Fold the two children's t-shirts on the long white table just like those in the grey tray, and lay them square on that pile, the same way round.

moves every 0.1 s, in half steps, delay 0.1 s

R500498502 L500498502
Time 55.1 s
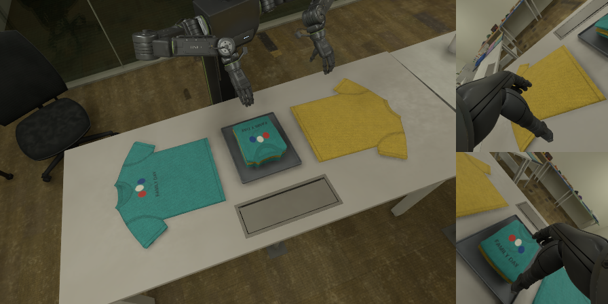C557 R500693442500600500551500414081t513490603i518589604m503590605r489590602l476588586e412642464 L582698484500600500449500586081t513510603i518411604m503410605r489410602l476412586e605649573

B501503499
B503511496
B506521492
B510532488
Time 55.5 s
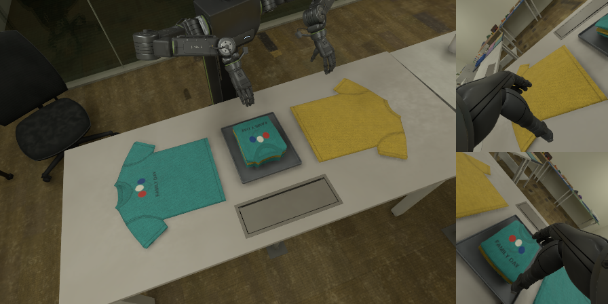C557 R501693443500600500550500413081t513490603i518589604m503590605r489590602l476588586e413642465 L584698484500600500450500587081t513510603i518411604m503410605r489410602l476412586e607649573

B513541485
L504502502 B516549482
B518555479
B519560477
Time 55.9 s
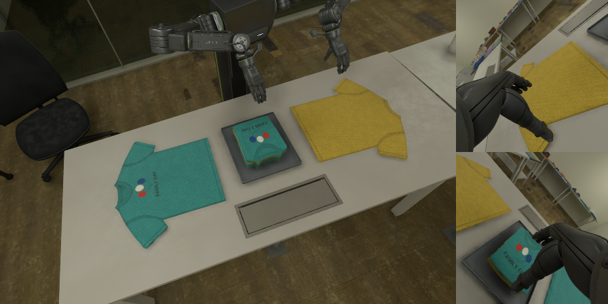C557 R515693446500600500546500411081t513490603i518589604m503590605r489590602l476588586e426642472 L600698483500600500454500589081t513510603i518411604m503410605r489410602l476412586e624649571

B520562476
B520563476
B520562477
R498500502 B519560478
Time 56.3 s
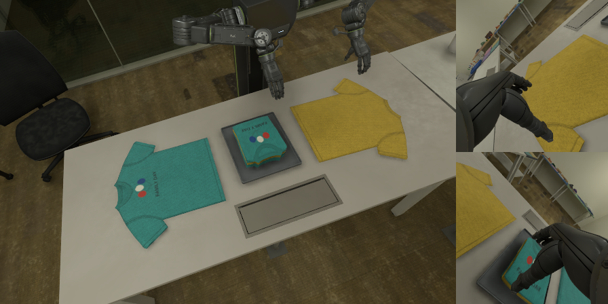C557 R534693449500600500539500408081t513490603i518589604m503590605r489590602l476588586e446642481 L621699481500600500461500592081t513510603i518411604m503410605r489410602l476412586e651649566

B518556479
B515549481
B513541484
B510533488
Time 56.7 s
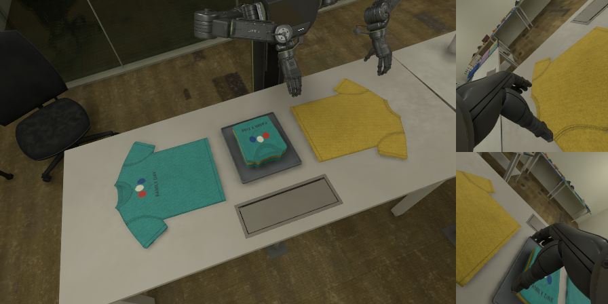C557 R551693451500600500533500406081t513490603i518589604m503590605r489590602l476588586e466642489 L640699477499600500467500594081t513510603i518411604m503410605r489410602l476412586e675649560

B507523492
B504512496
hold
hold
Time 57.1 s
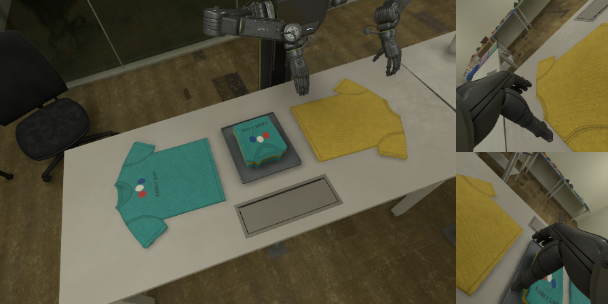C557 R557693452500600500531500405081t513490603i518589604m503590605r489590602l476588586e474642492 L646699476499600500469500595081t513510603i518411604m503410605r489410602l476412586e686649557

hold
hold
hold
hold
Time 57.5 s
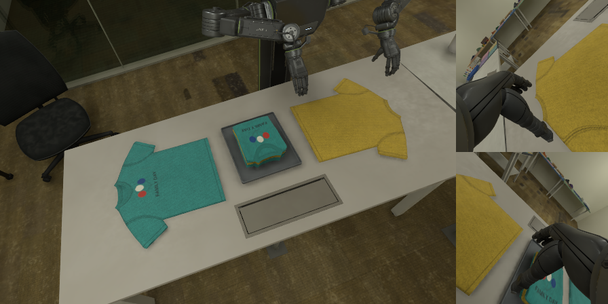C557 R556693452500600500531500405081t513490603i518589604m503590605r489590602l476588586e474642492 L645698476500600500469500595081t513510603i518411604m503410605r489410602l476412586e686649557

hold
hold
R500494502 L500494502
R500482502e502484498 L500482502e500484498
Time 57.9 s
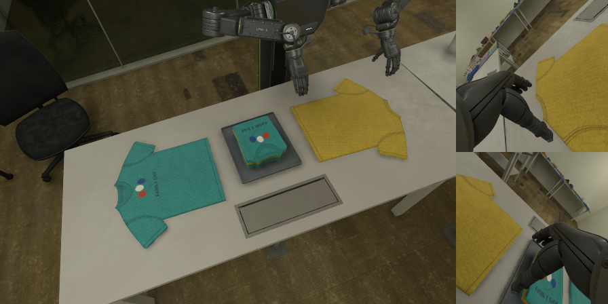C557 R556693452500600500531500405081t513490603i518589604m503590605r489590602l476588586e474642492 L645698476500600500469500595081t513510603i518411604m503410605r489410602l476412586e686649557

R500464502e502466498 L500464502e500466498
R500446502e502450500 L500446502e498448498
R498436502e502444500 L500436502e498444500
R500436502e502444500 L500436502e498444498
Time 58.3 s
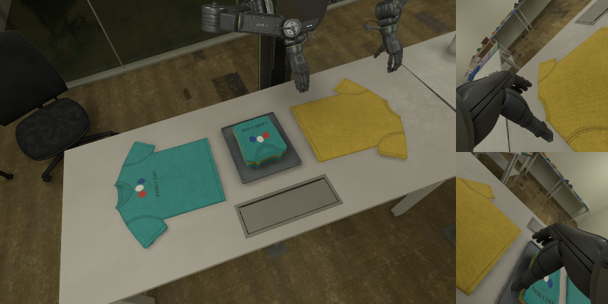C557 R556687452500600500531500405081t513490603i518589604m503590605r489590602l476588586e474638492 L646693476500600500469500595081t513510603i518411604m503410605r489410602l476412586e686645557

R500440502e502446500 L500438502e498446498
R500448502e502450498 L500448502e500450498
R500454502e500450498 L500454502e500450498
R498464502e501456496 L500466502e501456496
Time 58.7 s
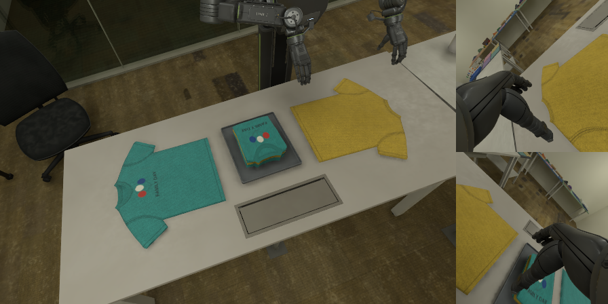C557 R556677452500600500531500405081t513490603i518589604m503590605r489590602l476588586e474629492 L646683475500600500469500595081t513510603i518411604m503410605r489410602l476412586e686636558

hold
hold
R500498502 L498496502
hold
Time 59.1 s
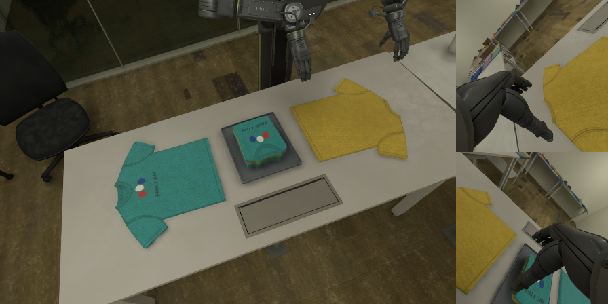C557 R556674452500600500531500405081t513490603i518589604m503590605r489590602l476588586e474623492 L646680475500600500468500595081t513510603i518411604m503410605r489410602l476412586e686630557

hold
hold
R501504506t500502501i500498501m500498500r500498500l500499501 L497504506500502500500t500498501i500502501m500502500r500502500l500501501
R503512508t500507501i500493501m500492500r500492500l500495503 L497512508t500493501i500507501m500508500r500508500l500505503
R505522511t500511501i500488501m500488500r500488500l500491504 L495520511500504500500t500489501i500512501m500512500r500512500l500509504
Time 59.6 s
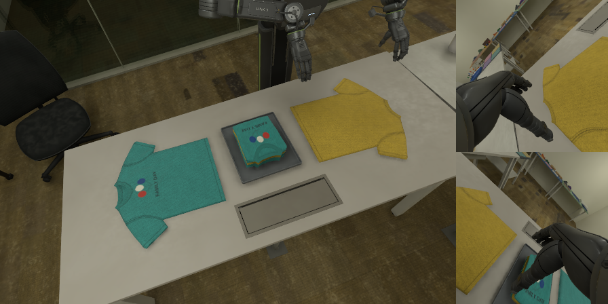C557 R556675452500600500531500405081t513491604i518588605m503588605r489589602l476587586e474623491 L645680476500600500469500595081t513509604i518412605m503412605r490411602l476413586e686630557

R504530513500502500500t500512500i500488500m500488500r500488500l501491504 L494526513500506500500t500488500i500512500m500512500r500512500l501509504
R506542515t500512500i500489500m500488500r500488500l501492503 L492536517500508500500t500488500i500511500m500512500r500512500l501508503
R508552519t500512500i500489500m500488500r500488500l500491502 L489544523500510500500t500488500i500511500m500512500r500512500l500509502
R509566523500504500500t500507500i500497500m500498500r500493500 L484558530500512500500t500493500i500503500m500502500r500507500
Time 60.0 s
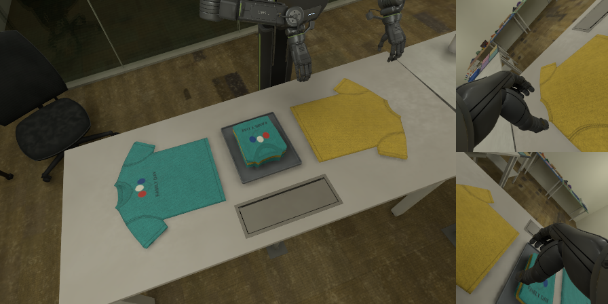C557 R557680454500600500531500405055t513505604i518572605m503573605r490573602l477576591e475624490 L644685478500600500472500596055t513495604i518427605m503427605r490427602l477424591e687632558

R509578527t501518498i500491499m500496499r500495500l500493500e521520478 L481568536500514500500t501482498i500509499m500504499r500505500l500507500
R510590532500504500500t500503500i500497500m500497500r500498500l500497500e526524473 L478582544500516500500t500497500i500503500m500503500
R512600534500504500500t501511498i500493499m500494499l500498500e530532468 L476590549500520500500t500489498i500507499m500506499l500502500
R512608536500504500500t499494500i500501500m500498500e533540464 L473598557500520500500t499506500i500499500m500502500
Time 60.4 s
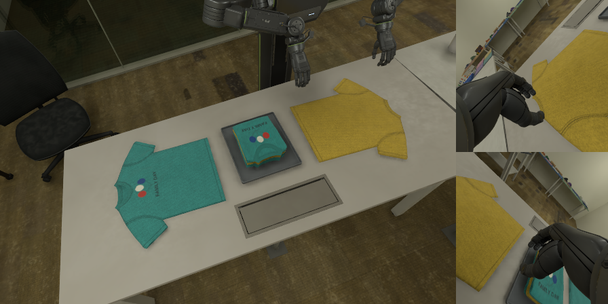C557 R559693458500600500529500404036t513517604i518565605m503567605r490566602l477568592e478628487 L641697483500600500480500598036t513483604i518435605m503433605r490433602l477432591e689637560

R510616536500504500500e539552461 L470604563500520500500
R508616535498504498500t499493501e541560463 L467606566500518500500t500507501
R506616533e541562465 L467604566500516502500
R504608531500502498500e538564471 L467600566
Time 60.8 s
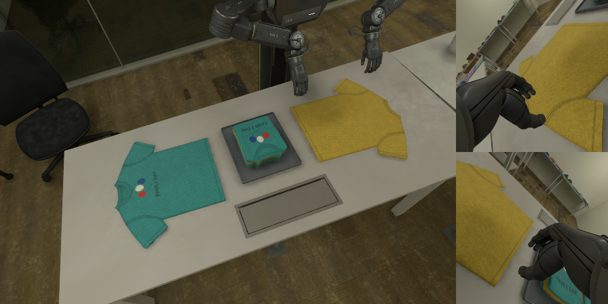C557 R560712463500600500526500404040t512513604i518565605m503566605r490566602l477568592e484635481 L637714493501600500491500600040t513487604i518435605m503434605r490434602l477432592e691645562

R502600529 L468592564
R501588526 L470582559500502500500e500568502
R499576522 L475572553e498562502
R500562518 L480560546e498550502
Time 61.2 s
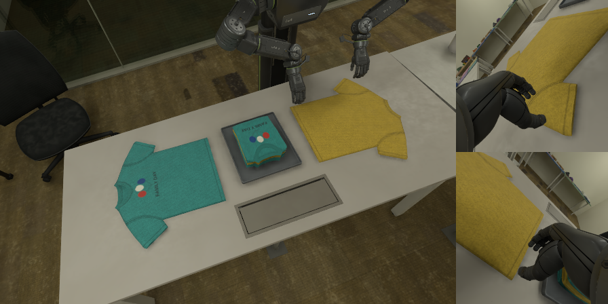C557 R561728467500600500526500403041t512512604i518566605m503566605r490566602l477568592e489645477 L632729502500600500494500600041t513488604i518434605m503434605r490434602l477432592e691655562

R498552514 L483548538
R499540510 L486538530
R499530508 L489530525
R499518506 L492518517
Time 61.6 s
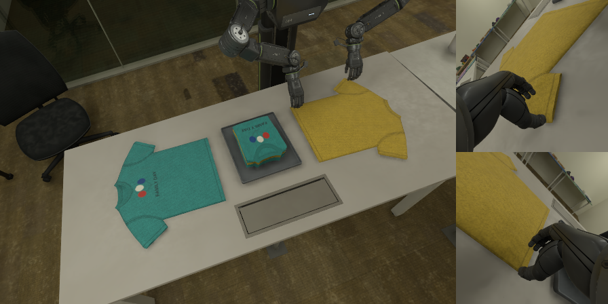C557 R561736469500600500526500403041t512512604i518566605m503566605r490566602l477568592e492652475 L629737508500600500494500600041t513488604i518434605m503434605r490434602l477432592e691662562

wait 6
R498498502
hold
hold
R500502502 L498504502
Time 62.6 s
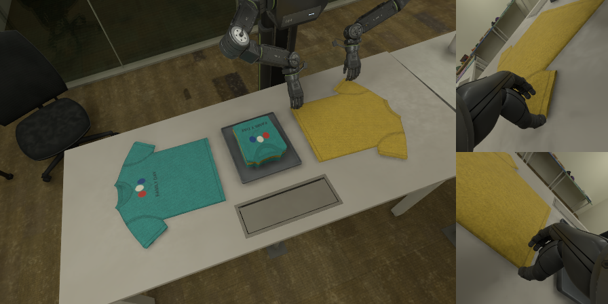C557 R561738470500600500526500403041t512512604i518566605m503566605r490566602l477568592e492654475 L629738510500600500494500600041t513488604i518434605m503434605r490434602l477432592e691664562

R500510502 L498510500
R500516500 L500516500
R498520500 L500518500
R498518500 L500518502
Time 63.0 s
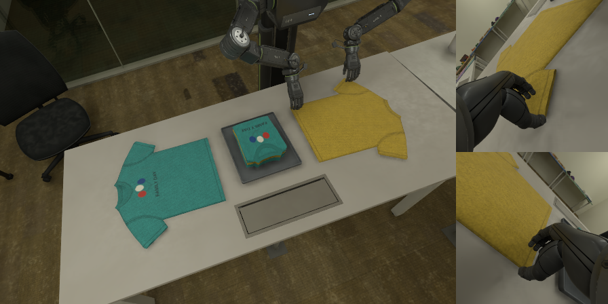C557 R561740470500600501526500403041t512512604i518566605m503566605r490566602l477568592e493655475 L629740510500600500494500600041t513488604i518434605m503434605r490434602l477432592e690665562

L500514502
L500512500
L498508500
R500502502 L498506502
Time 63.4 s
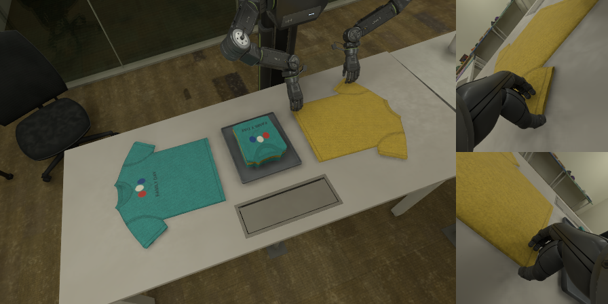C557 R561742469500600500526500403041t512512604i518566605m503566605r490566602l477568592e493657475 L629743510500600500494500600041t513488604i518434605m503434605r490434602l477432592e690666561

L498504502
R500504502 L500504502
L500504502
R500504502 L500504502
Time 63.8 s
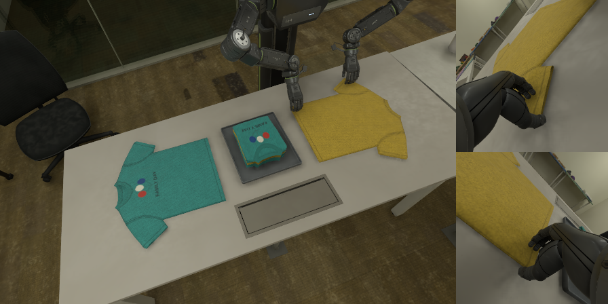C557 R561742470500600500526500403041t512512604i518566605m503566605r490566602l477568592e493657475 L629744510500600500494500600041t513488604i518434605m503434605r490434602l477432592e690667561

R498504500 L498504502
R498504500 L498504502
hold
hold
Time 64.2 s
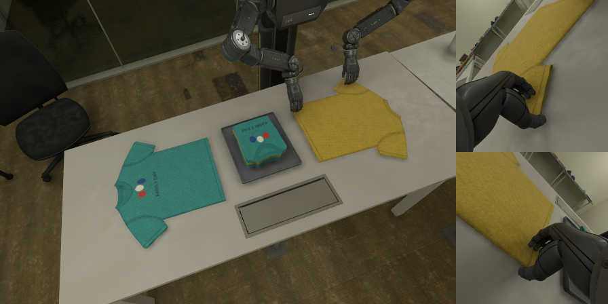C557 R561743469500600500526500403041t512512604i518566605m503566605r490566602l477568592e493658475 L628744510500600500494500600041t513488604i518434605m503434605r490434602l477432592e690667561

hold
R500500502 L500500500
R500506502 L500502500
R500510502 L500504500
R500512502 Lm500500501
R500510502 L500502502i500499501
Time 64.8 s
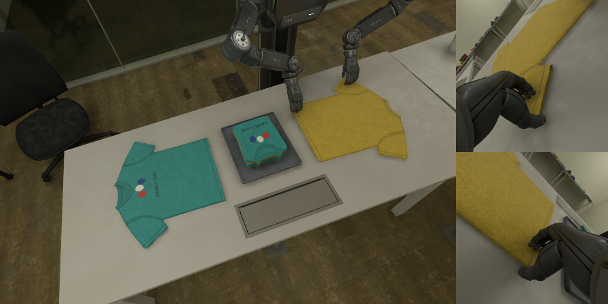C557 R561744469500600500526500403041t512512604i518566605m503566605r490566602l477568592e493658475 L629745509500600500494500600041t513488604i518435605m503434605r490434602l477432592e690667561

hold
Rm500500501
L500504502
hold
Ri500501501
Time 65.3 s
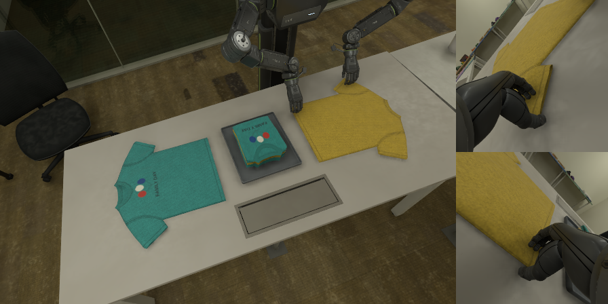C557 R561745469500600500526500403041t512512604i517565605m503566605r490566602l477568592e494659475 L628745510500600499494501600041t513488604i517435606m503434605r490434602l477432592e690667561

R500502502
hold
Li500498499
Lm500499500
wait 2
R498504502
Ri501502500m500501501 Li501499501
Lm500499501
R500504500t500505500i500495500m500495500r500495500l500495500 L500502500t500495500i500504501m500504501r500505500l500505500
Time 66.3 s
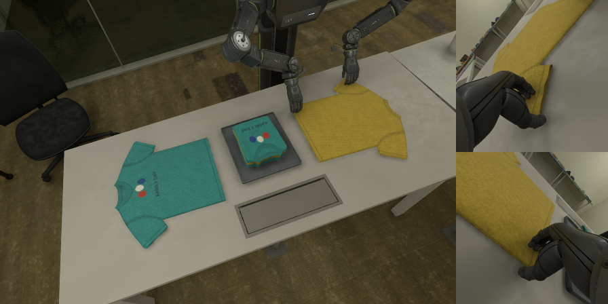C557 R561744469500600500526500403041t512512604i518565606m503566605r490566602l477568592e493659475 L629745510500600500494501600041t513488604i518434605m503434605r490434602l477432592e690668561

R500504498 L500502498i500505500
R501502496t500505500i500494500m500495500r500495500l500495500 L499504496t500495500i500506500m500505500r500505500l500505500
R501502496t500504500i500494500m500495500r500495500l500495500 L499504496t500496500i500506500m500505500r500505500l500505500
R501502496t500504500i500494500m500495500r500495500l500495500 L499504496t500496500i500506500m500505500r500505500l500505500
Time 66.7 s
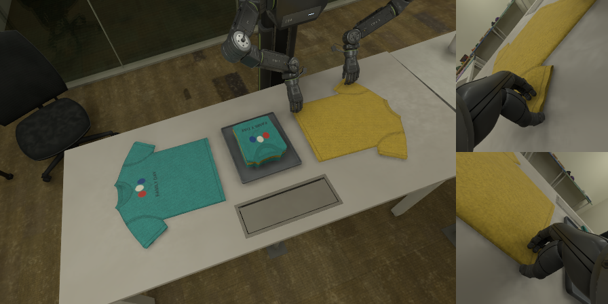C557 R561744469500600500526500403031t512517604i518561606m503561605r490561602l477563592e494659475 L629745509500600499494501600032t513483604i518438605m504438605r490439602l477437592e690667561

R501502496t500504500i500494500m500495500r500495500l500495500 L501504496t500496500i500506500m500505500r500505500l500505500
R501502496t500504500i500493500m500495500r500494500l500495500 L501504496t500496500i500506500m500505500r500505500l500505500
R501504496t500504500i500493500m500495500r500495500l500495500 L501504496t500496500i500506500m500505500r500505500l500505500
R501504494t500505500i500493500m500495500r500494500l500495500 L501504496t500496500i500506500m500505500r500505500l500505500
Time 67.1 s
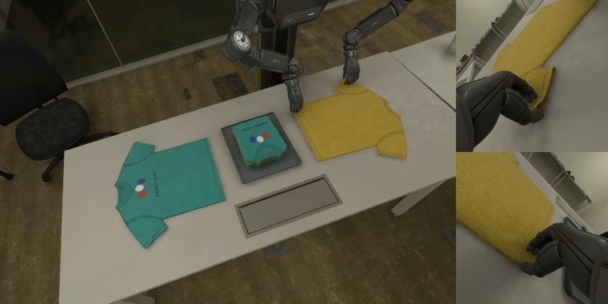C557 R561744468500600500526500403020t512522605i518554606m503555605r490554602l477556592e494659475 L629745508500600499494501600022t513479605i518445606m504444605r490445602l477444592e689667560

R501502494t500505500i500493499m500495500r500494500l500495500 L501504496t500496500i500506500m500505500r500505500l500505500
R501504494t500505500i500493499m500495500r500494500l500495500 L501504494t499495500i500506500m500505500r500505500l500505500
R501504496t500505500i500494500m500495500r500494500l500494500 L499504494t499495500i500506500m500505500r500506500l500505500
R501502496t500505500i500495500m500495500r500494500l501494500 L499504496t500495500i500507500m500505500r500506500l501505500
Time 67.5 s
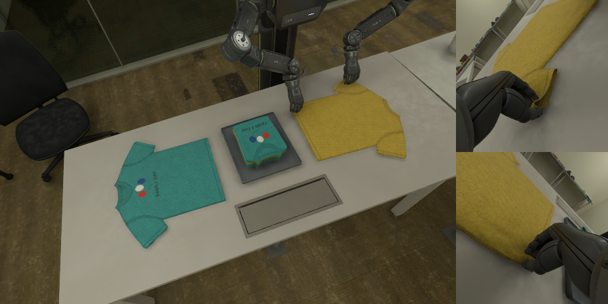C557 R562745466500600500526500403008t513526605i518546605m503549605r490547603l476550592e494659475 L629744506500600500494500600010t513474605i518451606m504450605r490452602l476450592e689667559

Rt500506500i500494499m500495500r500494500l501494500 L500504498t500495500i500507499m500505500r500506500l501505500
R500504498t500507499i500494498m500495500r500494499l500494500 L500504498t500495500i500507498m500505500r500506500l500505500
Rt500508499m500495500l500495500 Lt500494500i500506498m500505500r500506500l500505500
Rt500503499m500495500 Lt500493499m500505500l500505500
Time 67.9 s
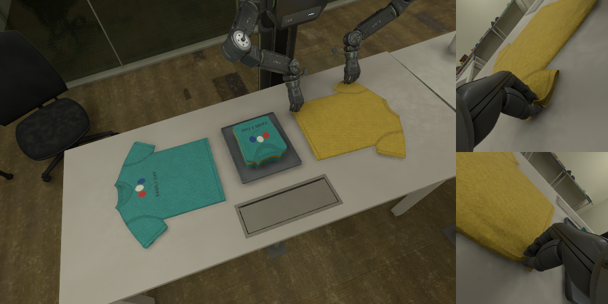C557 R562744466500600500526500403000t512529605i518541605m503543605r489540602l476542592e494658475 L629745506500600500494500600000t513470605i518458605m504457605r489459603l477456592e689667558

Rt500505499i499499500m500499500 Lt500496499m500505500
Rt502519493i499492497m500496498r500499500 Lt501488497m500502499
R500502502t504532485i498485493m501494496 Lt503474490i498511495m500505497
Rt506540477i497480489m501490494 Lt505463480i497518491m501508495
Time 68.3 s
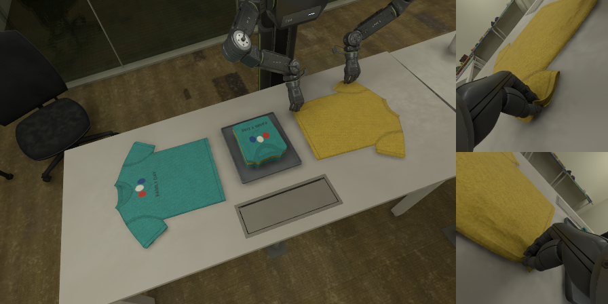C557 R562744466500600500526500403000t512530605i518540605m503541605r489538602l477540592e494658475 L629745505500600500494500600000t512469606i518458605m503459605r490462603l477460592e689667558

Lt506461476i498521489m501509494
Lt506462477
hold
hold
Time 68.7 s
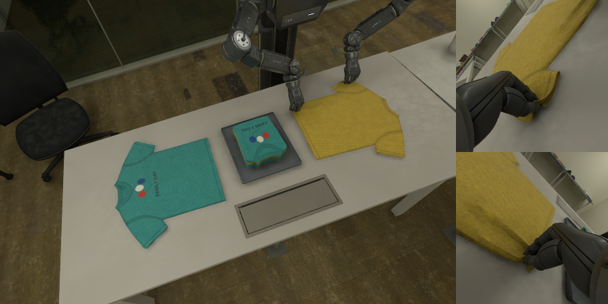C557 R562744466500600500526500403000t512532605i518541605m504541605r489538602l477540592e494658475 L629745505500600500494500600000t512466605i518458605m503459605r490462603l477460592e689667558

R500498500 L500492500
R500496498498500502500 L501482496
R500492498 L501472492i498521489
R500490498 L501466490
R500488498 L501464490
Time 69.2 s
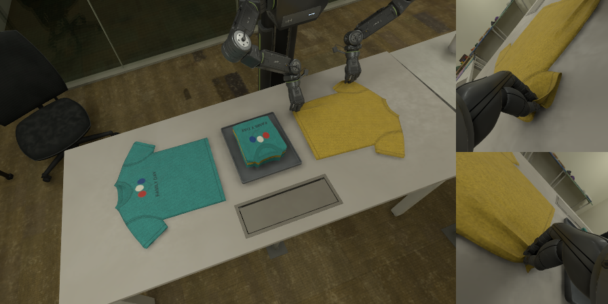C557 R562744465500600500526500403000t512532605i518541605m504541605r489538602l477540592e494658475 L629743505500600500494500600000t512466605i518458606m503459605r490462603l477460592e689666559

R498486498 L504460486
R499484496 L504458482
R501484494 L505454478
R501482492 L505452474e501464492
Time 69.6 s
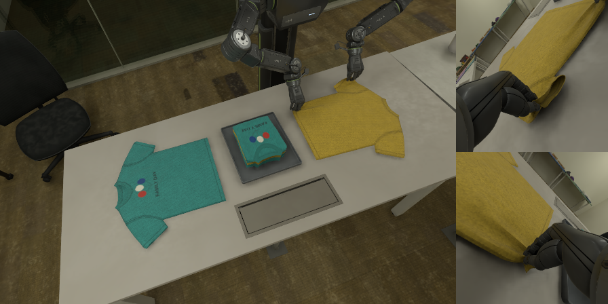C557 R562742465499600500526500403000t512532605i518541605m504541605r489538602l477540592e494657475 L630736502500600500494500600000t512465605i518458606m503459605r490462603l477460592e690663559

R501482490502502500500 L506448469502500500500
R502480488506502501500 L509446461502498500500
R502480486508500501500e494488501 L510446453506498501500
R504480482512500502500e492492501 L511446445508496501500
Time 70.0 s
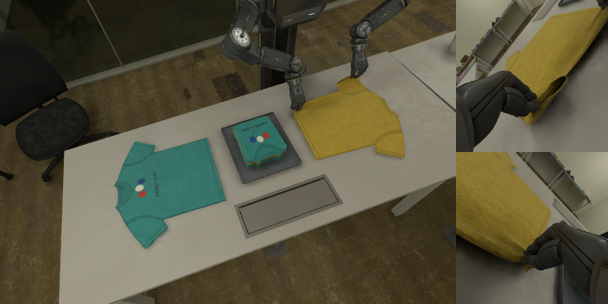C557 R562739463499600501525501403000t512532605i518541605m504541605r489538602l477540592e493655475 L631729497500600501494499600000t512465605i518458606m503459605r490462603l477460592e690657558

R505482480516500504500e494492501 L514448437510494501500
R505484478522500505500 L515452431512492502500
R505484474525500507500 L518458426516490502500
R506488472529500508500 L518466420518488502500
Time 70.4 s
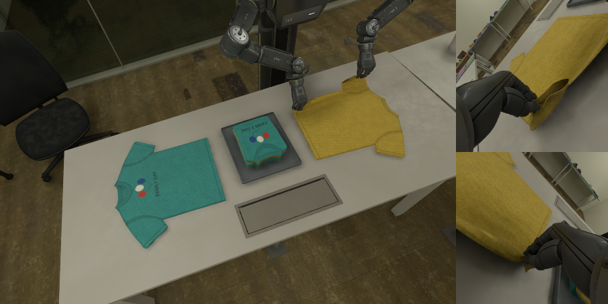C557 R563736460497600509525509404000t512532605i518541605m504541605r489538602l477540592e492653475 L633720488499600506491494599000t512465605i518458606m503459605r490462603l477460592e688650553

R506488472531500508500 L518474420518488502500
R505492480 L512484441514490502500
R503494490512500502500 L506490469
hold
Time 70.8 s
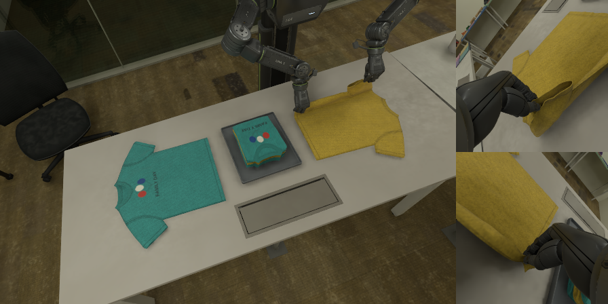C557 R564735456493597525524526406000t512533605i518541605m504541605r489538602l477540592e494650474 L636716476497599516485483597000t512465604i518458606m503459605r490462603l477460592e684646545

hold
hold
hold
hold
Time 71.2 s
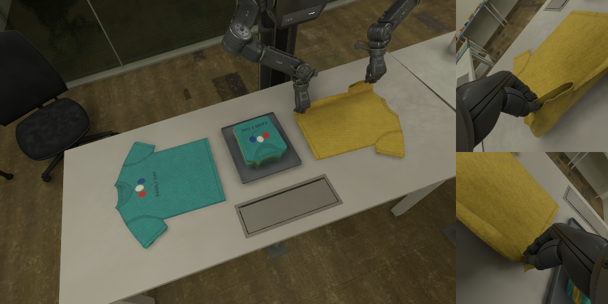C557 R564734456493596526524527407000t512533605i518541605m504541605r489538602l477540592e495650474 L637715474497598517484482597000t512465604i518458606m503459605r490462603l477460592e683646543

R501498492514500504500 L506502472506496501500
R504498482526500505500 L511504445514492502500
R507500475533500506500 L516510423520490503500
R508504471535500507500 L519518418522488503500
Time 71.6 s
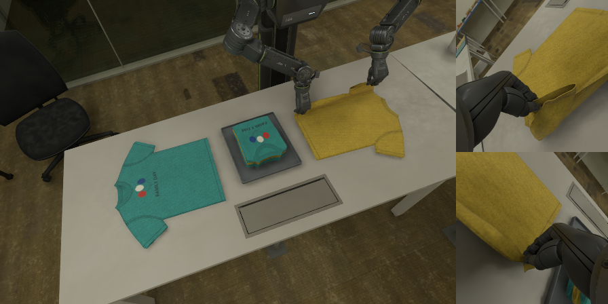C557 R564734454491594534523535409000t512533605i518541605m504542605r489538602l477540592e496649474 L638716469496597522482478596000t512465604i518458606m503459605r490462603l477460592e682646541

R508506473533498508500 L518528422520488503500
R505508476529500508500 L517536430518488504500
R505510480525500507500 L514542437514490504500e445532441
R504514484522500505500e541522491 L513546445514490504500
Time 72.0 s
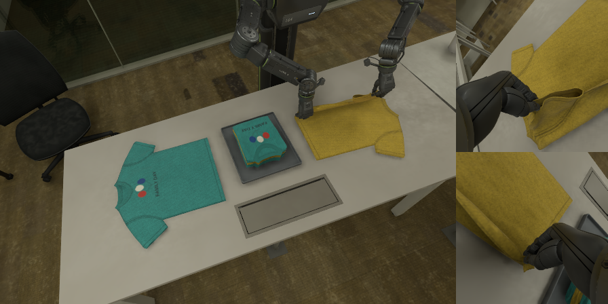C557 R565735450486585551522552418000t512533604i518541605m504542605r489538602l477540592e502652473 L641721457491594533476466591000t512465604i518457606m503458605r490462603l477460592e674649530

R504514486520500505500 L512548451510492501500
R504514486516500504500 L510548457508494501500
R503514490512500504500 L509546465506496501500
R503514492508500501500 L508546473504496501500
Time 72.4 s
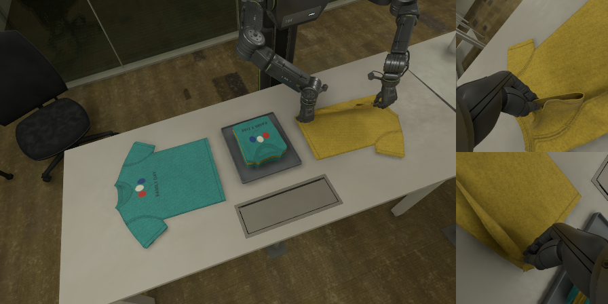C557 R566738448484579560520562424000t512533604i518541605m504542605r489538602l477540592e507655472 L643729448489591539473460587000t512464604i518457606m503458605r490462603l477460592e666655522

R501512494 L505542478
R501510496502500500500 L504540482500498500500
R500510498502500500500 L504536484
R500510498 L504534488
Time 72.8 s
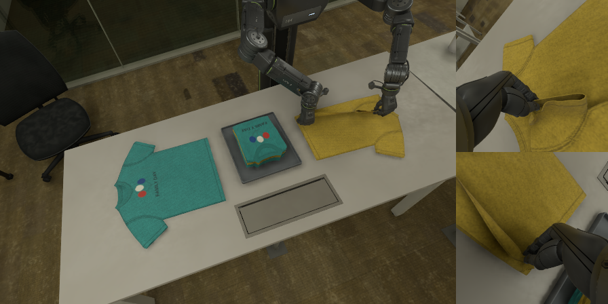C557 R566740447484577562520564426000t512534604i518541605m504542605r489538602l477540592e509657472 L644736444487591540472458586000t512464604i518457606m503458605r490462603l477460592e660661518

R500510498 L503532492500500500500
R500508500 L501530494
hold
R500502502 L500510500
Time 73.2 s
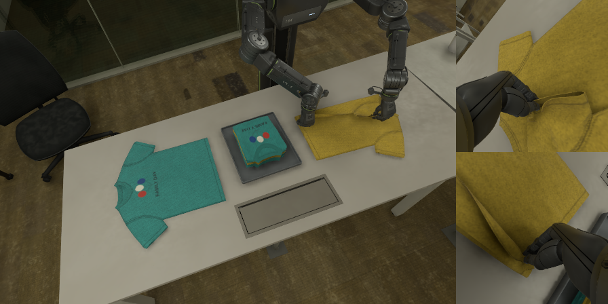C557 R567742446484576562520565426000t512534604i518541605m504542605r489538602l477540592e510659472 L644741443487591541472458586000t512464604i518457606m503458605r490462603l477460592e656665516

hold
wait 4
L499496504
hold
hold
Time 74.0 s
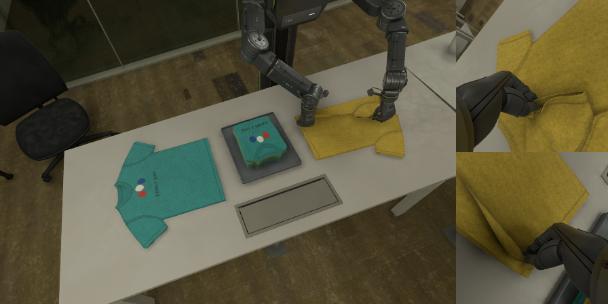C557 R567742446484576562520564426000t512534604i518541605m504542605r489538602l477540592e511659472 L644742442487591540472458586000t512464604i518457606m503458605r490462603l477460592e655666516

L499498504
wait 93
R500498500t505533481i497481490m501491495r500501501l500501500 Lt505468480i498519490m501508495r500498500l500499500
R500496500t503517492i499496498m500502498r499510502l497509501 L500496502t503484492i499504498m500498499r500493500l498492501
R500494498t501491500i500515501m499516500r498522501l498519501 L500494502t501510500i500487500m501487500r499480501l498478501
